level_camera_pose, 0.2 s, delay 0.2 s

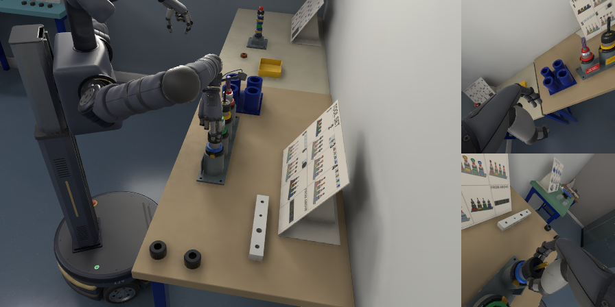R -8 758 1001, 0 100 0, 6 0 -100, 42, tips 16 18 125, 24 75 125, 7 75 125, -10 43 56, -22 41 51. L -185 634 1551, 0 100 0, -100 0 -5, 46, tips 15 -16 124, 24 -77 125, 6 -78 125, -10 -40 66, -21 -39 59. Base. Camera 937, 4 65 76, 100 -6 0
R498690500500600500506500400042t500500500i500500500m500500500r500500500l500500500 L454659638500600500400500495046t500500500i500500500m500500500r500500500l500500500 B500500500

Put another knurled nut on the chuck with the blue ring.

R498690500500600500497500400027t502524495i498489498m500488497r500499500 L454658638500600500400500495047l501500500
